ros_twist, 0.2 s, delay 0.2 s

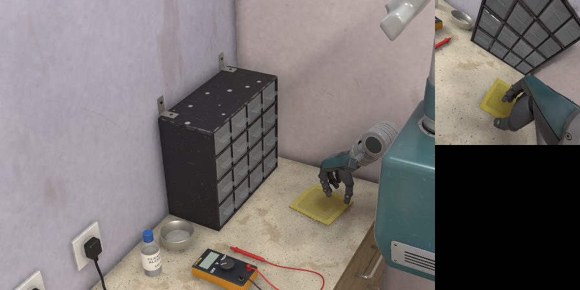R 362 -392 79, 2 0 -100, 99 -17 2, 40, tips 19 6 125, 21 57 126, 3 66 128, -13 55 118, -27 58 112. Camera -87 821 1025, 47 -71 -53, -85 -52 -5

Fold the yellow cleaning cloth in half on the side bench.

twist: {linear: {x: 0.017, y: -0.077, z: -0.127}, angular: {x: 0.00, y: 0.00, z: 0.00}}
gripper: {position: 0.033}
thumb: {thumb_x: 0.000, thumb_y: 0.000, thumb_z: 0.000}
index: {index_x: 0.000, index_y: 0.000, index_z: 0.000}
middle: {middle_x: 0.000, middle_y: 0.000, middle_z: 0.000}
ring: {ring_x: 0.002, ring_y: -0.035, ring_z: -0.025}
little: {little_x: 0.010, little_y: -0.032, little_z: -0.017}
